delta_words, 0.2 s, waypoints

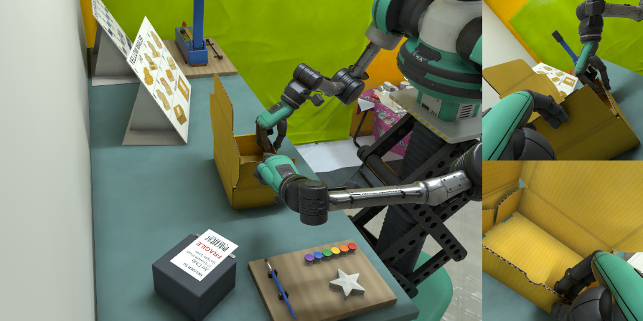R 110 635 992, 5 99 -9, -96 2 -29, 0, tips 15 39 124, 24 52 125, 5 51 125, -10 43 56, -22 42 51. L 97 579 763, -19 84 52, 27 55 -79, 54, tips 15 -12 124, 24 -81 125, 6 -81 125, -10 -40 66, -22 -39 59. Base. Camera 689, 2 56 83, 100 -4 0

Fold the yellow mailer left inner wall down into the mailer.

R left 1 down 1 tipaway 0t501526488i498491497m500488494r500500500l500500500 L left 13 down 5 away 42 tipnear 2 cw 3 tipleft 4 open 1t500500500i501500500m500499501r500500500l500500500
